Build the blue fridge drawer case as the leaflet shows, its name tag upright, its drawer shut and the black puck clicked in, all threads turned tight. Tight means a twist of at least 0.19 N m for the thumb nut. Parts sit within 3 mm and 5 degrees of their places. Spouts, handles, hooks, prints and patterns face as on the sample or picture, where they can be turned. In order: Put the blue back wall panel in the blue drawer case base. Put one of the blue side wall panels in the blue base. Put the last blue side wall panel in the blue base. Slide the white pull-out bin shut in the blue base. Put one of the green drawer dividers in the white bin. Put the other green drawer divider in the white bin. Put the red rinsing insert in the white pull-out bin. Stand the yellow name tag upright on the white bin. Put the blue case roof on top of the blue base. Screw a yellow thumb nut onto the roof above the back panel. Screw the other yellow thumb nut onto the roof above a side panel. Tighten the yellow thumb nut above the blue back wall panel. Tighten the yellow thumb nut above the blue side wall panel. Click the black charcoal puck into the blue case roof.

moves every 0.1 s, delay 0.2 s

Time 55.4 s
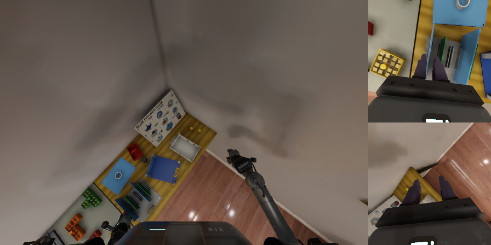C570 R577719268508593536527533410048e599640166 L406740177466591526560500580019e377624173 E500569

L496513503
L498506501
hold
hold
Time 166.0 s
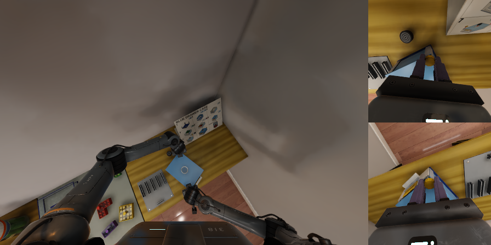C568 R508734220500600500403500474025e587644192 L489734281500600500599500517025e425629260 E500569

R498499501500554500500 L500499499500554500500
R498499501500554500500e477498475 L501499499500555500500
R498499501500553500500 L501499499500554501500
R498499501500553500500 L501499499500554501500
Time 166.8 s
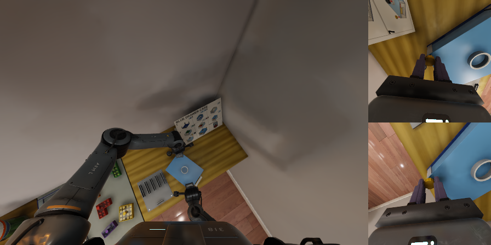C568 R509734221500600500485500599025e566641169 L489734281500600500506500400025e433614274 E500569

R498498500500550500500 L501499500500550500500
R498499500500531500500 L501499500500531500500
L501499500500511500500
hold
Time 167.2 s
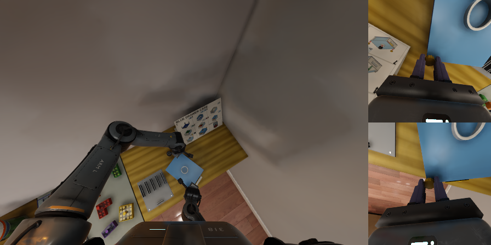C568 R509734221500600500561500579025e548635159 L489733281500600500432500427025e439608278 E500569

hold
hold
hold
R499498500500500500515 L501499500500500500515
hold
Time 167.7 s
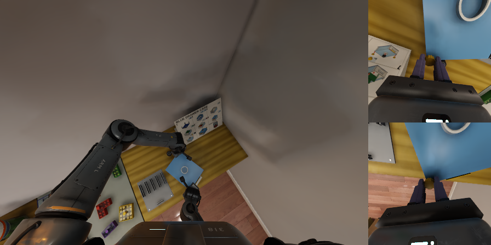C568 R508734221500600500568500573025e545634159 L489734281500600500425499434025e440607279 E500569

hold
hold
hold
R500500500
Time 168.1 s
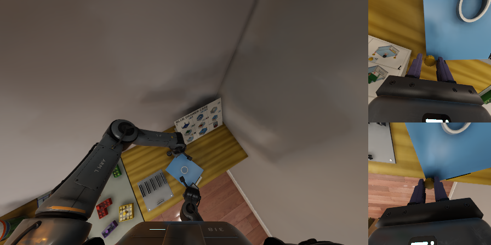C568 R508734221500600500568500573027e545634159 L489733281500600500425500434040e440607279 E500569

hold
hold
hold
R500500500500477500500e521507506 L500500500500484500500
R500500500500454500500 L500500500500468500500
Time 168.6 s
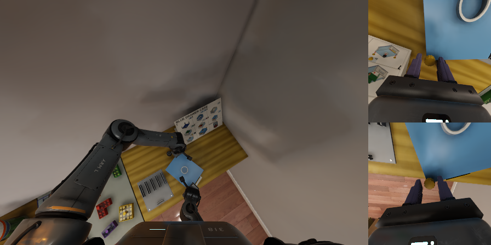C568 R508734221500600500568500573040e545634159 L489733281500600500425500434040e440607279 E500569

R502500500500447500500e543515519 L500500500500463500500
R500500500500447501500 L500500500500462500500
R500500500500447500500e539511524 L500500500500462500500
R500500500500447500500 L500500500500463500500
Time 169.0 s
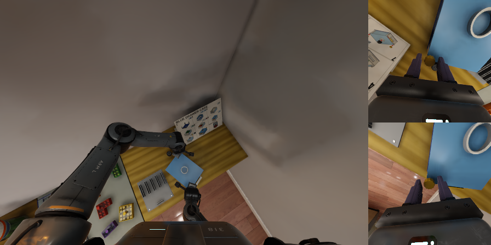C568 R508734221500600500519500598040e558639164 L489734281500600499455499410040e437611277 E500569

R500500500500447500500 L500500501500463500500
R500500499499448500500e530505527 L500500500500463500500
R500500500499448500500 L500500500500463500500
R501500501500447500500 L500500500500463501500
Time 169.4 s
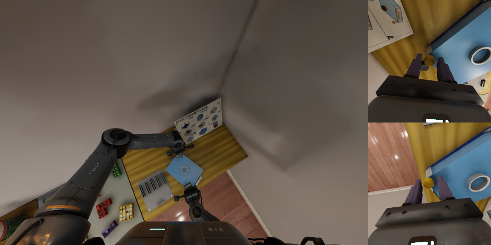C568 R508734221500600501441500581040e574643176 L489734281500600499512499401040e432616273 E500569

R499500500500447501500 L500500500500463501500
R500500499499448501500 L500500500501463500500
R500500500499448500500 L499500500501463500500
R499500500500448500500 L500500499500463500500
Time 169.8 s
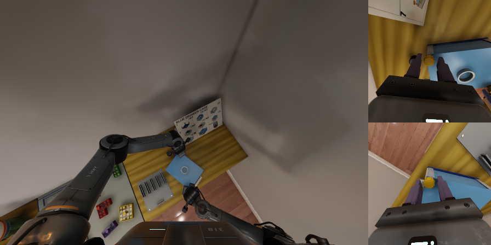C568 R508734221500600501401500512040e584644188 L489733281500600499564500423040e429621268 E500569

R499500500500448500500 L501500500500463500500
R500500500499447500500 L500501500500463500500
R500500500499447500500 L499501500500463500500
R500500500500448500500 L500500500500463500500
